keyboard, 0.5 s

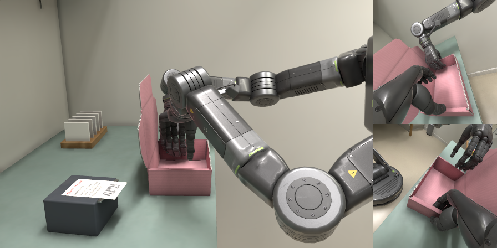R -14 368 968, 13 99 10, -7 11 -99, 4, tips 11 35 123, 21 53 123, 4 55 123, -12 57 120, -27 55 109. L -6 283 783, 2 98 19, 30 17 -94, 71, tips 15 -4 124, 21 -89 125, 4 -90 125, -12 -91 122, -27 -93 108. Base. Camera 1200, 0 28 96, 100 1 0

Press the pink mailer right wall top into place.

R> x4 thumb -2 -7 3 index 0 1 0 middle 0 1 0 ring 0 0 1 little 0 2 0 L> d48 r3 w44 k2 q19 x18 thumb 0 -4 0 index 0 3 0 middle 0 2 0 ring 0 5 0 little 0 4 -1
